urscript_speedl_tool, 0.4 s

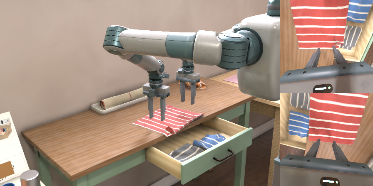R 239 690 1725, 0 100 0, -73 0 68, 54. L 58 688 1521, 1 100 0, 84 0 -54, 54. Base. Camera 1622, -1 34 94, 100 4 0

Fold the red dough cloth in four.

speedl(in_tool([0.002, 0.005, 0.089, 0.01, 0.00, -0.04]), a=5) # right
rq_move(147) # right
speedl(in_tool([-0.001, -0.001, 0.089, -0.02, -0.01, 0.20]), a=5) # left
rq_move(148) # left
set_base([0.000, 0.000, 0.000])
